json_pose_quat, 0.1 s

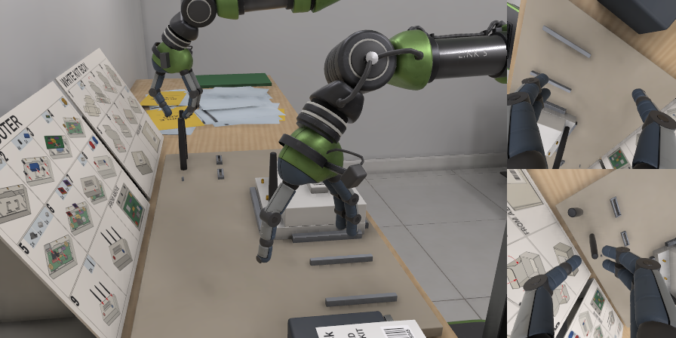R 702 -248 159, -3 2 -100, -94 35 3, 30, tips 0 -24 145, 12 24 146, -12 23 147. L 511 257 108, 0 0 -100, 91 42 0, 122, tips 0 70 145, 12 -69 146, -12 -69 146. Base. Camera 643 804 435, -10 -92 -38, -99 11 -1
{"right": {"position": [0.702, -0.248, 0.159], "rotation": [0.006, 0.569, -0.822, -0.015], "gripper": 0.030, "thumb": [0.000, -0.024, 0.145], "index": [0.012, 0.024, 0.146], "middle": [-0.012, 0.023, 0.147]}, "left": {"position": [0.511, 0.257, 0.108], "rotation": [0.000, 0.538, 0.843, -0.001], "gripper": 0.122, "thumb": [0.000, 0.070, 0.145], "index": [0.012, -0.069, 0.146], "middle": [-0.012, -0.069, 0.146]}, "base": [0.000, 0.000, 0.000]}

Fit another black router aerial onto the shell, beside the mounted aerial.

{"right": {"position": [0.701, -0.247, 0.147], "gripper": 0.024, "thumb": [0.000, -0.020, 0.145], "index": [0.012, 0.019, 0.146], "middle": [-0.012, 0.018, 0.146]}, "left": {"index": [0.012, -0.069, 0.147]}}
